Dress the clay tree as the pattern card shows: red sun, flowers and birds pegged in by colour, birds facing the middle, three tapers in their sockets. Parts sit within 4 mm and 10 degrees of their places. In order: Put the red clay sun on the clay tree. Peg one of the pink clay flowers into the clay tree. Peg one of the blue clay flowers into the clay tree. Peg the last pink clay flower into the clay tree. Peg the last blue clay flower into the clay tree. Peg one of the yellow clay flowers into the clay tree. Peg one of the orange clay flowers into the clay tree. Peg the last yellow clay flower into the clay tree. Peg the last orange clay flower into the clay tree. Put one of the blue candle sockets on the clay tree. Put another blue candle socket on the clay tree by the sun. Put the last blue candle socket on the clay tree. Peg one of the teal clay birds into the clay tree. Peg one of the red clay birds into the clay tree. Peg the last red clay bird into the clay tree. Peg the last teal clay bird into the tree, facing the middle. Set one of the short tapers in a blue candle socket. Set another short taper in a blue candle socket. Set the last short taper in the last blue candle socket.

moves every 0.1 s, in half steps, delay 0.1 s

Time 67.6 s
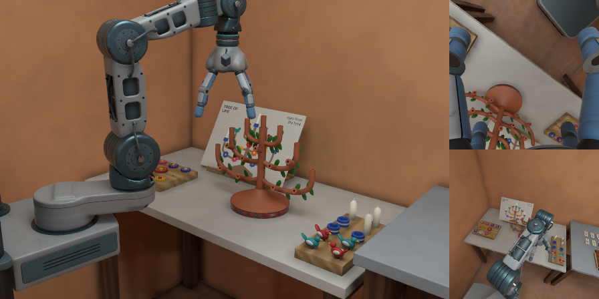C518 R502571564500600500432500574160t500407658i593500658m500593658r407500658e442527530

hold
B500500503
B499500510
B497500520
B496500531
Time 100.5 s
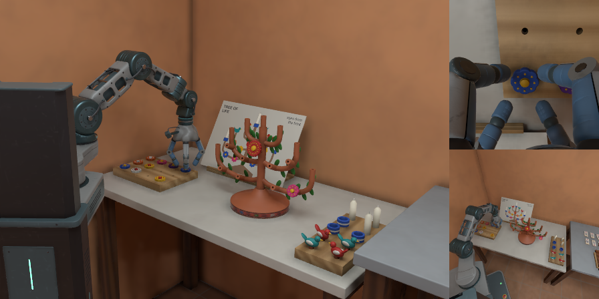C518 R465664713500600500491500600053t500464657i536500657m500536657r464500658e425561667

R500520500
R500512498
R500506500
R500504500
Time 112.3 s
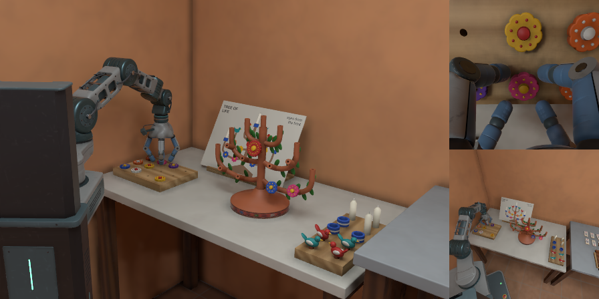C518 R438667736500600500492500600053t500464658i536500657m500536657r464500657e410567678

R500508500
R500504500
hold
Rt500505500i496500500m500495500r504500500
hold
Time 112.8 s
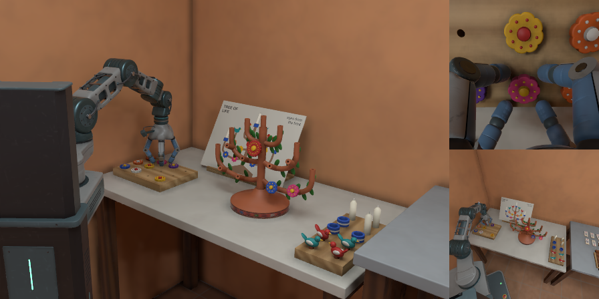C518 R438668736500600500492500600052t500464658i535500657m500535657r465500657e410568679

Rt500505500i496500500
Rt500505500i496500500m500495500r504500500
Rt500505500i496500500m500495500r504500500
Rt500505500i496500500m500495500
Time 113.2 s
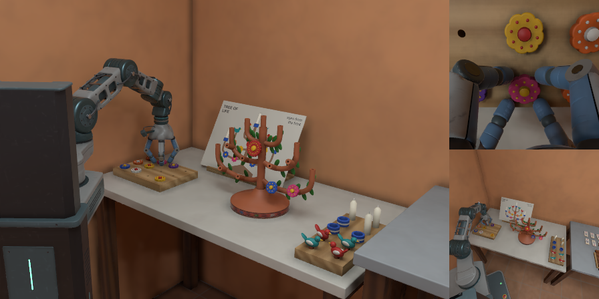C518 R438668735500600500492500600039t500471658i530500657m500529658r470500657e410568679

Rt500506500i496500500m500498500r504500500
Rt500500499i499500501m500501500r504500501
Rt500502499m500498499r499500500
Rt500506497i493500497m500490496r506500497
Rt500511496i485500494m500484494r512500494
Rt500514494i481500491m500480491r518500492
R500500500t500513495
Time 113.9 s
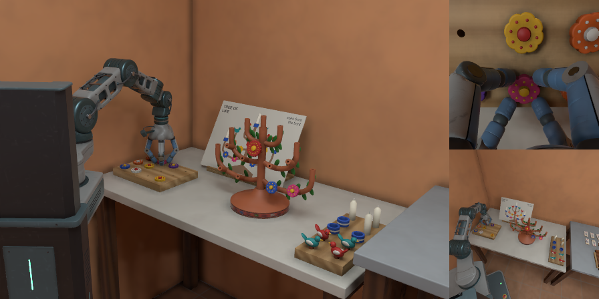C518 R438668736500600500492500600035t500473657i527500657m500527657r473500657e410568679

R500488500
R500472500
R500462500
R502460498
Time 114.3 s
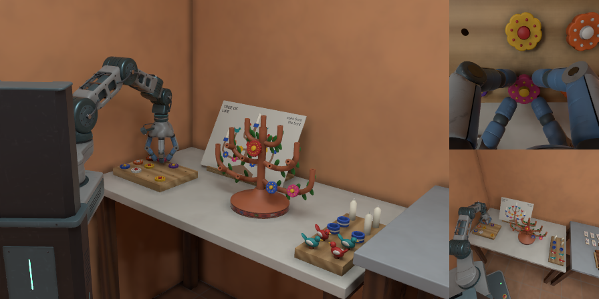C518 R438664736500600501492499600035t500473657i527500657m500527657r473500657e410566678

R510460485500500498500
R522458471503500496500e494464473
R531452448509500493500e487442452
R538450427516500488500
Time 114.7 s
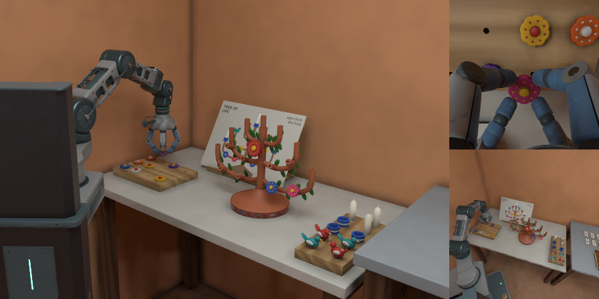C518 R441655731502600503492498600035t500473657i527500657m500527657r473500656e409560674

R540452413521500483500
R542458405523500479500
R538466402523500479500
R536472398523500479500
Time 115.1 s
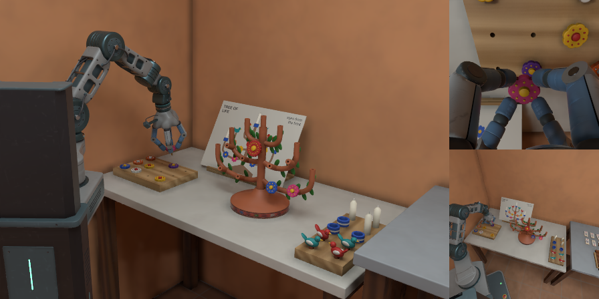C518 R451645710517596521490480597035t500473657i527500657m500527657r473500656e402540652

R536478398523500479500
R537484396523500479500
R537488396523500481500
R541492397523502481500
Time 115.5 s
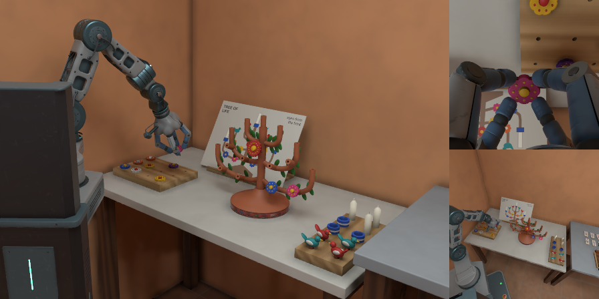C518 R458641691530588536485467593035t500473657i527500657m500527657r473500656e398533639

R542496399523502481500e513500447
R544500399525500481500e530512444
R546502399525500479500e548526434
R556506401525500479500e565536422
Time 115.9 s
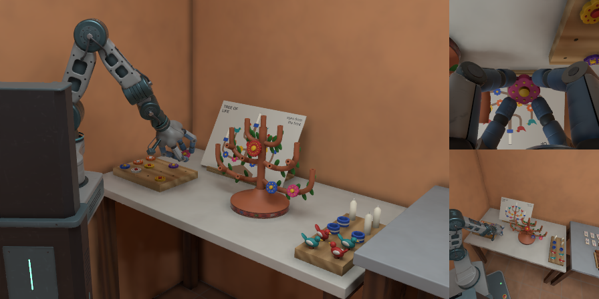C518 R469639667544573553479451585035t500473657i527500657m500527657r473500657e403534623

R560510405525500479500
R567512408525502479500
R574516415525502477500e591576396
R577518424525500479500e597582396
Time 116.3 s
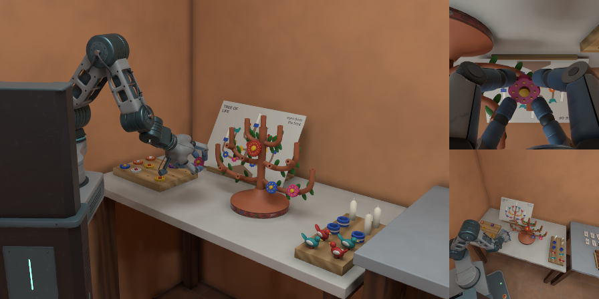C518 R481641650553557563472442576035t500473657i527500657m500527657r473500656e416541608

R585518439518500484500e588572421
R587518458512500489500e571564451
R570516479507500495500
R547512494
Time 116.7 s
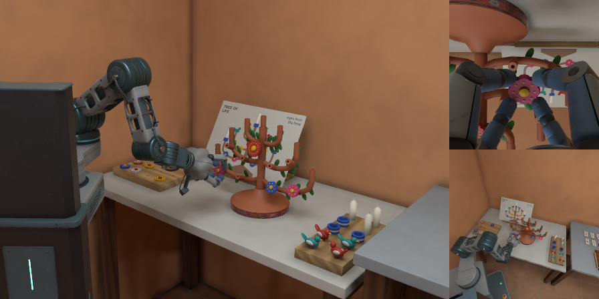C518 R500645639558543569465436569035t500473657i527500657m500527657r473500656e436559591

R526506502
R508502503
hold
hold
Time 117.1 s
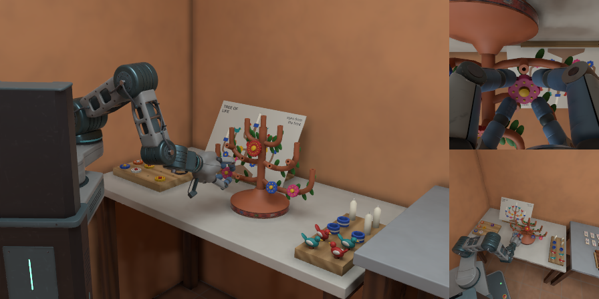C518 R504645639558543569465436568035t500473657i527500657m500527657r473500656e439560591

R511508512500500498500
R521516523502500498500
R523516525
R517512521
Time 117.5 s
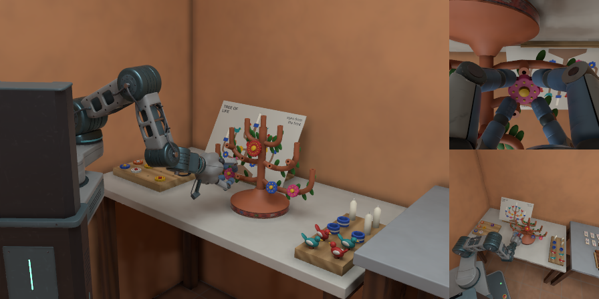C518 R507648642558542570465436568035t500473657i527500657m500527657r473500656e441562592

R512510516
R510508514
R510508514
R512510516
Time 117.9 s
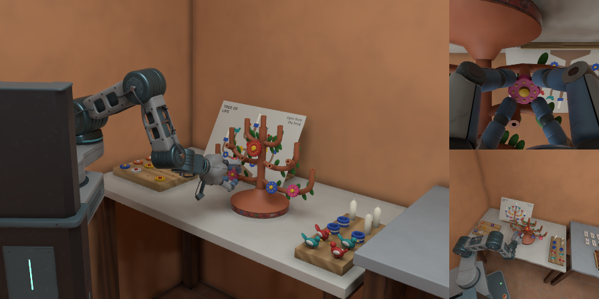C518 R509650645558541570465436568035t500473657i527500657m500527657r473500656e444564595

R514510516
R514508516
R510506514t500511496i482501492r517501493
R507506509
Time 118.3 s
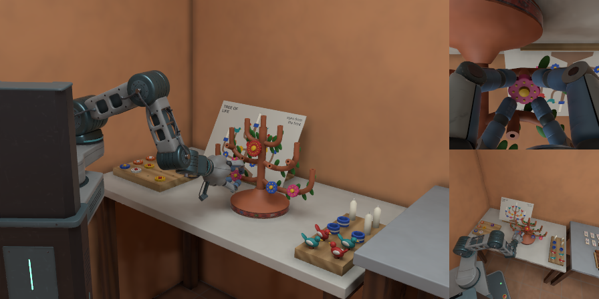C518 R512652649558542570465436568035t500473657i527500657m500527657r473500657e447567598

hold
R502502502
hold
R502500502
Rt500509497i486501494m500485494r513501495
Rt500503499i495500498m500495498r504500498
Rt500499500i501500500m500501500r499500500
Rt500497500i503500500m500503500r497500500
Rt500496500i504500500m500504500r496500500
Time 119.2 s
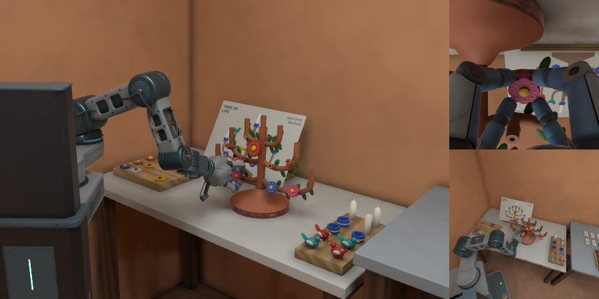C518 R513652649559542570465436568038t500472657i529500657m500529657r471500657e447567598

hold
Rr499500500
Rt500499500
R498500498t500496500i504500500m500504500r496500500
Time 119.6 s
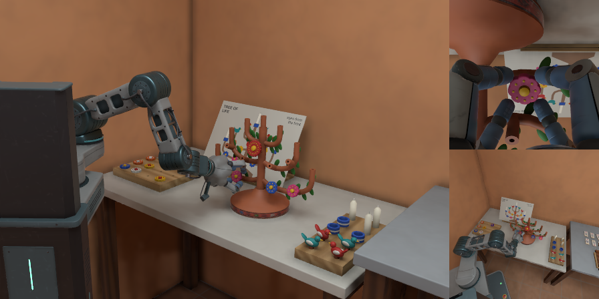C518 R513652650559541570465436568044t500468657i532500657m500532657r468500657e448567598

R490492486
R477484477r496500501
R463484479
R449488491498500502500
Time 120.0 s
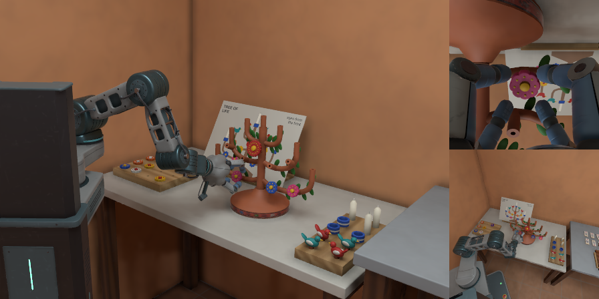C518 R510650646559541569465436568052t500465657i535500657m500535657r465500657e444564595

R429484504493500507500
R411478514488498511500
R402476525482498514500
R398476534477500519500
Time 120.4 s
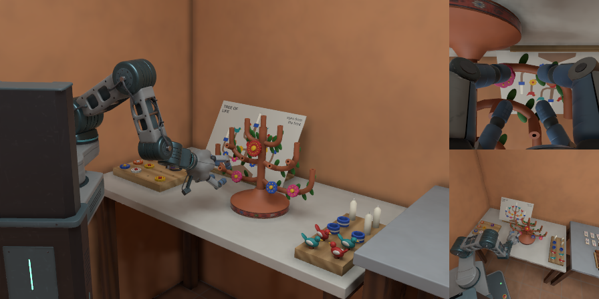C518 R496647647557547567467438571052t500465657i536500657m500536657r464500658e435556597

R401476547477500521500
R402476553477498521500e383424583
R407478560475498521500e368444581
R408480564475500521500e365456568
